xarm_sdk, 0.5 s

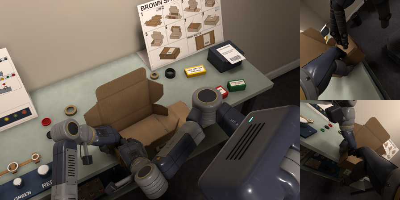R 417 100 882, 28 -3 -96, 96 -9 28, 96, tips 15 -12 123, 21 103 125, 4 107 126, -13 107 121, -28 105 102. L 515 114 825, 4 -7 -100, 8 99 -6, 3, tips 14 -41 123, 18 -59 125, 4 -58 122, -12 -57 121, -27 -57 109. Base. Camera -47 258 1758, 57 -31 -76, -50 -87 -2
right.set_servo_cartesian([417.2, 100.2, 881.8, 163.8, 0.1, 84.6])
right.set_gripper_position(850)
right.move_thumb(15.4, -12.0, 122.7)
right.move_index(20.7, 103.3, 125.0)
right.move_middle(4.0, 106.8, 125.7)
right.move_ring(-12.7, 106.9, 121.2)
right.move_little(-28.1, 104.7, 102.0)
left.set_servo_cartesian([514.6, 114.2, 824.8, -176.3, 2.7, 175.7])
left.set_gripper_position(29)
left.move_thumb(13.9, -40.5, 122.9)
left.move_index(18.0, -59.0, 124.8)
left.move_middle(4.0, -58.5, 122.5)
left.move_ring(-12.0, -56.6, 120.5)
left.move_little(-27.3, -57.5, 108.6)
base.move(0.0, 0.0, 0.0)

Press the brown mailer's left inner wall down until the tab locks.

right.set_servo_cartesian([419.1, 107.5, 865.2, 164.0, 0.0, 84.8])
right.move_thumb(15.4, -12.6, 122.4)
right.move_index(20.9, 106.8, 123.4)
right.move_ring(-12.7, 106.7, 121.3)
right.move_little(-28.1, 104.8, 102.2)
left.set_servo_cartesian([514.7, 114.1, 825.0, -176.3, 2.8, 175.7])
left.set_gripper_position(0)
left.move_thumb(19.9, -67.5, 108.9)
left.move_index(20.0, -38.0, 114.8)
left.move_middle(4.0, -51.5, 118.5)
left.move_ring(-12.0, -54.0, 119.5)
left.move_little(-27.2, -57.3, 108.5)
